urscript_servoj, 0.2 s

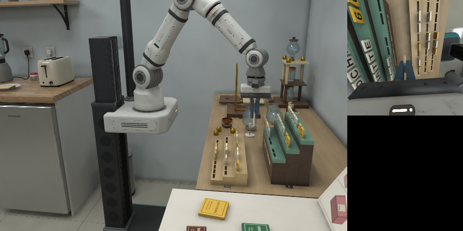R joints 22 29 105 0 46 -113, 540 -198 194, 0 0 -100, -100 0 0, 5. Torso joints 541. Base. Camera 445 -1396 577, -18 93 -31, 98 18 -3
servoj([0.3913, 0.4987, 1.8306, -0.0008, 0.8097, -1.9659])
rq_move(243)
set_torso([0.541])
set_base([0.000, 0.000, 0.0000])

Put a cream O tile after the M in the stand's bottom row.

servoj([0.3824, 0.5967, 1.6675, 0.0001, 0.8725, -1.9573])
rq_move(255)
